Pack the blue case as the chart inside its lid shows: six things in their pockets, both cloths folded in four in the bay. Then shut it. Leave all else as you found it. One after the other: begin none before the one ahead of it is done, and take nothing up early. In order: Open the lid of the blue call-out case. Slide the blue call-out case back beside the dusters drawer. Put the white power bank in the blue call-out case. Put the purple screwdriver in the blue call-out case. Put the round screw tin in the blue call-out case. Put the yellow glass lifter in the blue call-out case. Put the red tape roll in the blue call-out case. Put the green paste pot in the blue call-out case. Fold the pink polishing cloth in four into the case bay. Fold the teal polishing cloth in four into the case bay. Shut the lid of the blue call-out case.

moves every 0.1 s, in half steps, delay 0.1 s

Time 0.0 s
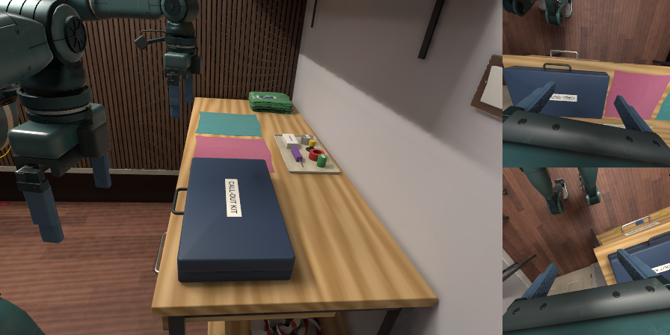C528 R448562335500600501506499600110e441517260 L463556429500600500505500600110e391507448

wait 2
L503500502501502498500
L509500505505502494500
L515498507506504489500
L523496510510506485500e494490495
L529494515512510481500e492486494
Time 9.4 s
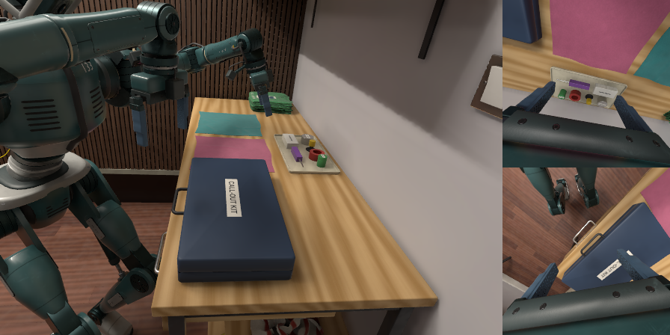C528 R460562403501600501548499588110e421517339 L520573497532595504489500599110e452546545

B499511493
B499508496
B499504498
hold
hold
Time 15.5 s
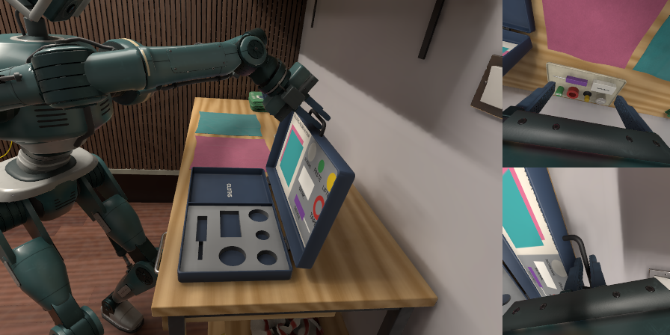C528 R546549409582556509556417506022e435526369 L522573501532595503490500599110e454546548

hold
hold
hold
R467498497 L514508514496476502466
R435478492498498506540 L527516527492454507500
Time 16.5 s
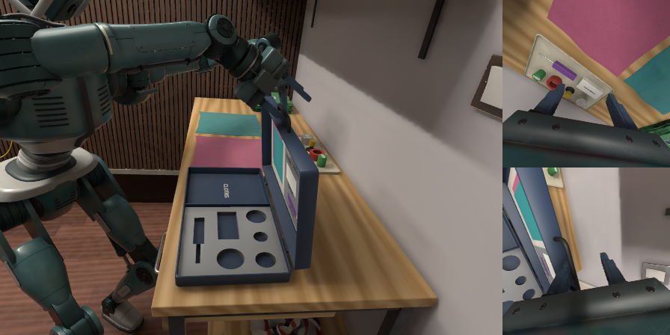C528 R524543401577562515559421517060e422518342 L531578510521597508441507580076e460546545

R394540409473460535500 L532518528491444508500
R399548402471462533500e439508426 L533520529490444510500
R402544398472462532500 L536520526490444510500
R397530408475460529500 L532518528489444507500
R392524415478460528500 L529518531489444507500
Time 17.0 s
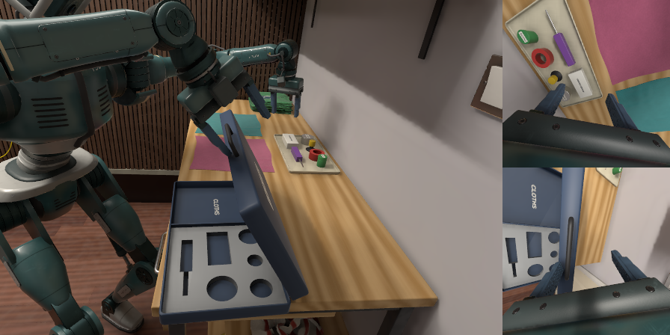C528 R498550377553582520565445553090e406520323 L539583517509599507408505540076e467546539

R393526413478462528500 L532520528489444507500
R394524409478462528500 L533522526491446508500
R394524409478462528500 L525528523492456507500
R395522410478462528500e440504470 L516536515495470503500
R394522409478462528500e437502473 L509548507499484502500
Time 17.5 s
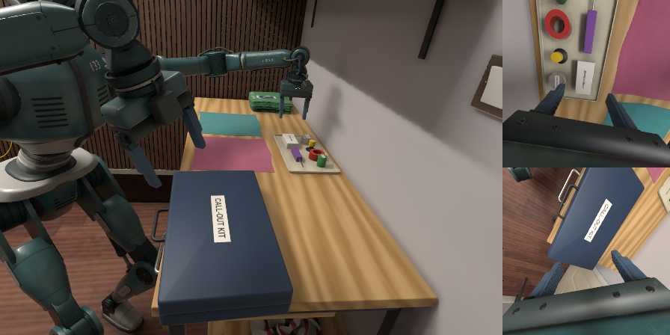C528 R472556353527595516551472581090e390523312 L546589524500600500400500494076e473547534

R394520409478462528500 L505552504
R393522406476462530500 L502536501
R400520414479464527500
R434512445488476519500 L500500500
R472506478
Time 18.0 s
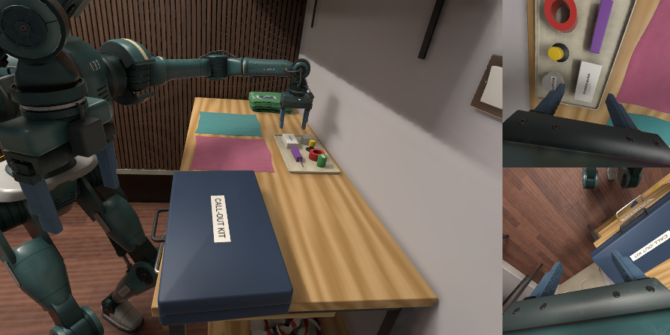C528 R447560330503600501526498597090e376526307 L547597524500600501400500490076e473548534

hold
R497502500499500502500
R503504500499504502500
R531522496499524502500
R563544494500546500500e547500512
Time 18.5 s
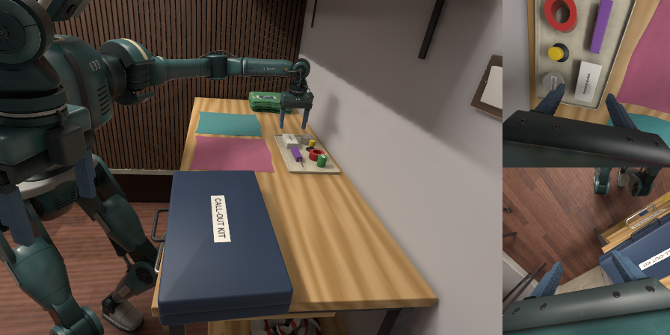C528 R446561329500600500527500596090e378526307 L547597524500600501400500490076e473548534

R579556491500556500500
R581554490500558500500
R581554490500560500500
R581556490498560499500
R580556492498560499500
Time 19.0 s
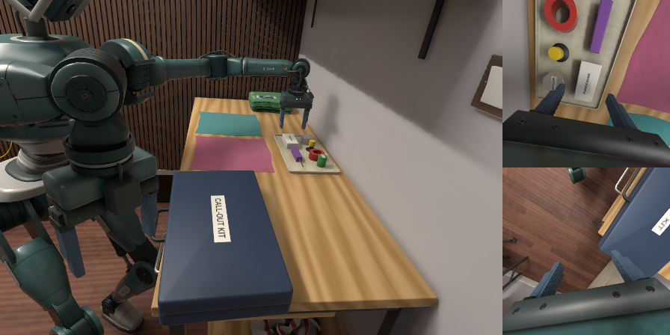C528 R466575326499600501570500571090e395529313 L547597524500600501400500490076e473548534

R580554492498560499500
R579554491498560499500
R574554490498556499500
R560556491500544500500
R542560495500532500500
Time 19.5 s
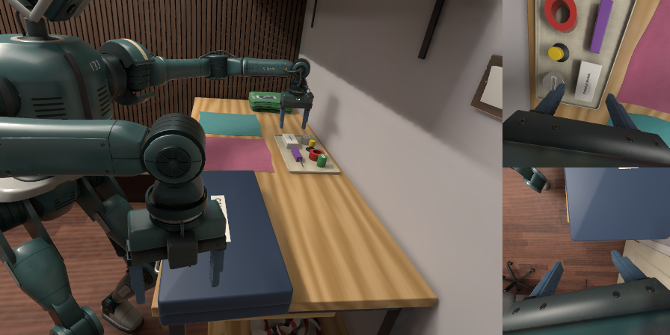C528 R486589324499600500596500527090e412536323 L547597524500600501400500490076e473548534

R525566497500518497500
R511568499
R503568500
R502564501
R499548512
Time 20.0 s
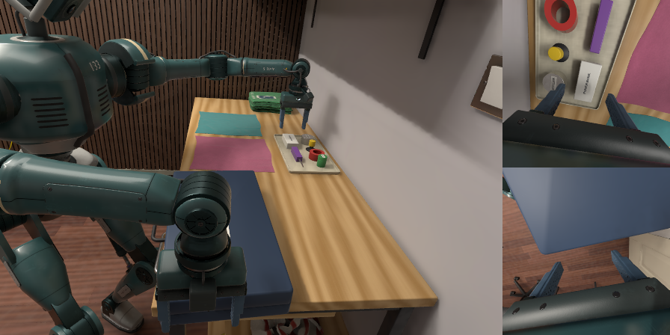C528 R491604323500600500599500516090e415543325 L547597524500600501400500490076e473548534

R497528523
R496512530
R498502534499502502500
R502498537
R502500542502502501500
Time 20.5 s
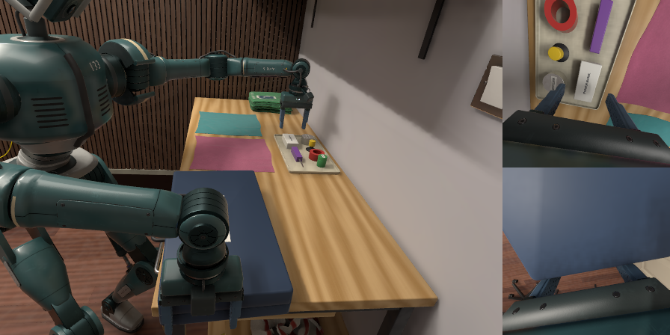C528 R490612329500600499599500515090e415546325 L547597524500600501400500490076e473548534

R504500557503502500500e508492509
R504500569503504500500 Le499494502
R504500585503506500500
R504500598
R499494507498500499500 B500500500
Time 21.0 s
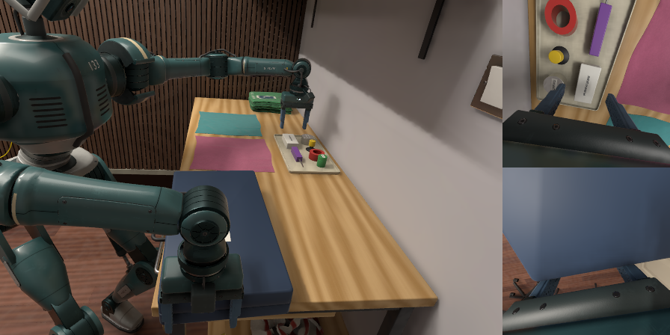C528 R490612329500600498599500516090e416544325 L548597523500600501400500490076e473547533

hold
hold
L500496497
R501496511498502499500
R503498510
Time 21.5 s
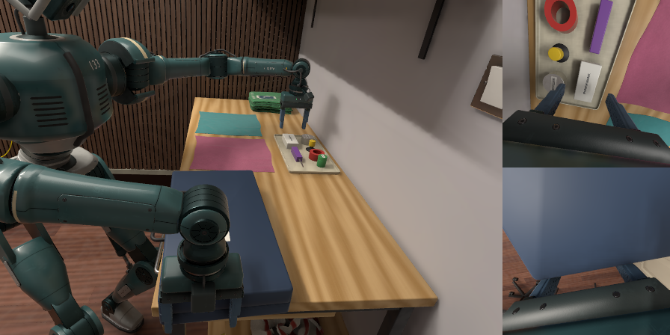C528 R490611329500600498599500517090e416545325 L547597524500600501400500490076e473547534

R502498507
R502498504
hold
R501494498500502500460
R504478485500502500460
R505454474500502500460
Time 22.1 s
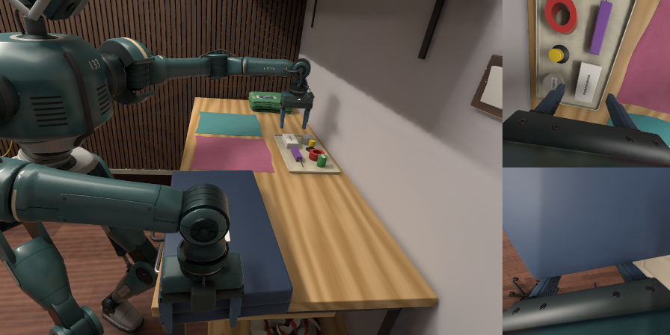C528 R490611328500600498599500516090e415545325 L548597524500600501400500490076e473547533

R503428480
R499414494
R491414511500500500460
R481428528499500502460
R465456554499500502460
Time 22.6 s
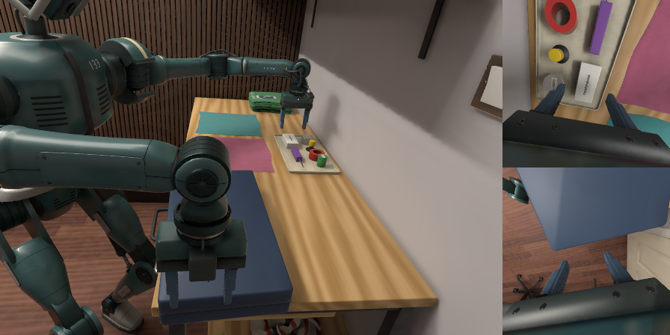C528 R489589328501600498599500515056e413534324 L548597524500600501400500490076e473547533

R454482578502500501464
R445494589
R441496594 L500500500
R440498595e480482490
R442500597
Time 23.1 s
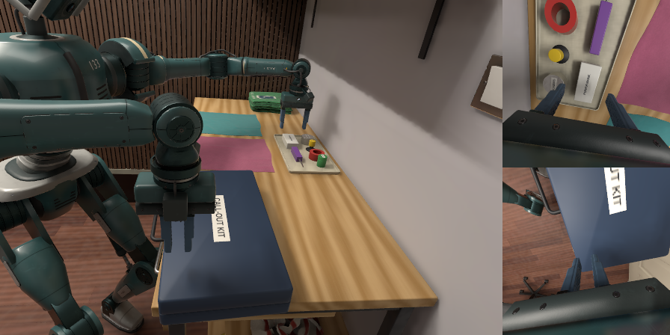C528 R475587350500600498599500515020e406530319 L548597524500600501400500490076e473547533

R443500595
R440502595503498500500
R441504594
R449510584
R467526558
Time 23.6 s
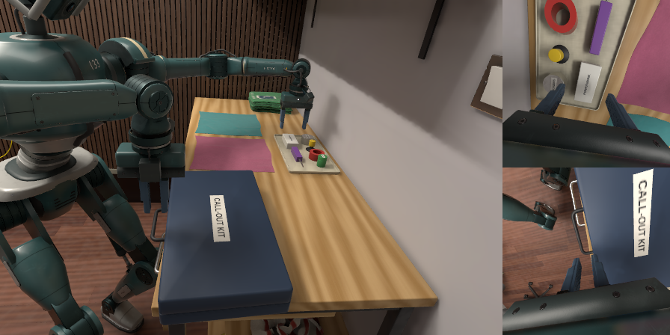C528 R460588375501600499599499516020e407527321 L547597524500600501400500490076e473547533

R483538528
R494528511
R499510502502500501500
hold
hold
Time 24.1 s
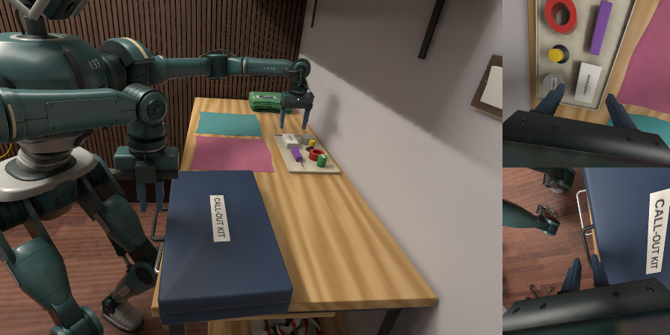C528 R458593378500600500599500516020e409530321 L548597524500600501400500490076e473547533

R500500500
hold
R500504500
R502520501e503502502
R502538501
R500546500
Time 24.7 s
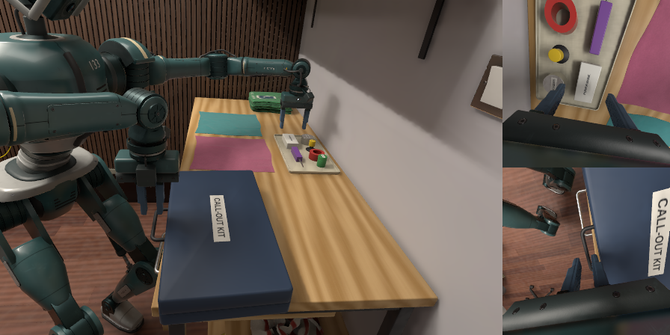C528 R458597378500600500599500516020e409531322 L547597524500600501400500490076e473547533

R500548500
R500548500
R502542501
R500526500
hold
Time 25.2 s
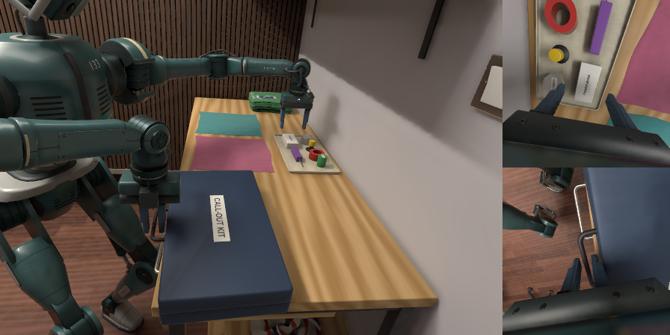C528 R458608378500600500599500516020e411537322 L548597524500600501400500490076e473547533

hold
R500498500500500500480
hold
hold
hold
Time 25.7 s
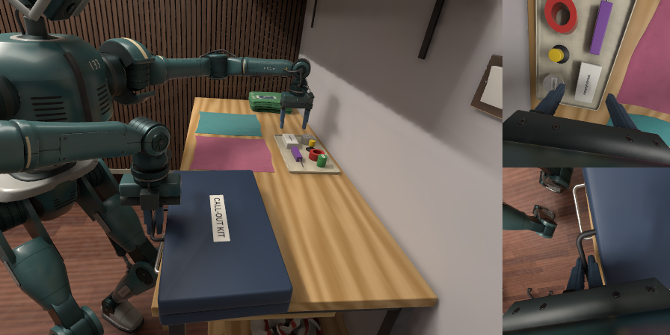C528 R458608378500600500599500516008e411537322 L548597524500600501400500490076e473547533

R497492500501502498500
R504462501502502491500
R512430501502502484500
R519414502502502478500
R525414504503502477500
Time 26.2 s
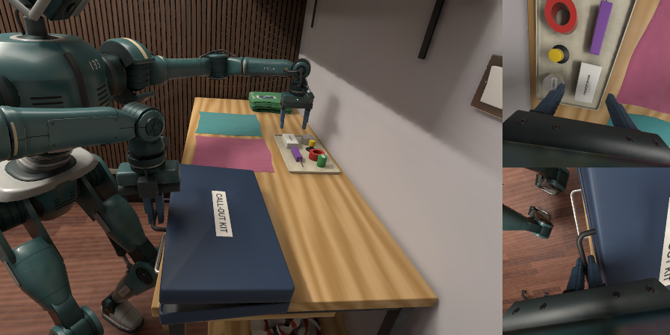C528 R460596379510599502598490517008e407532320 L548597524500600501400500490076e473547533

R532416505503502477500e484458500
R536418506502504478500
R545420507503504477500
R543430506503502480500
R528458504503502487500
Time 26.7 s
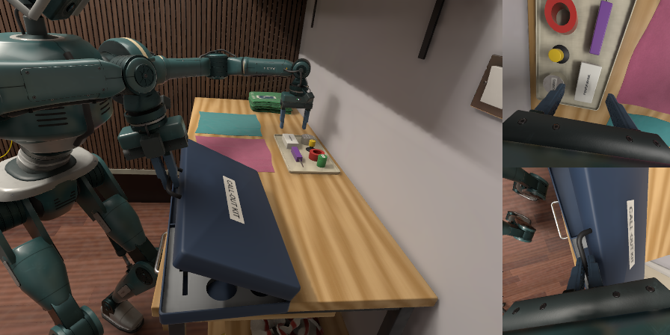C528 R470576380529596505594471516008e405523321 L548597524500600501400500490076e473547533

R512484501
R503496500
hold
R507490501500502497500
R535462504501502488500
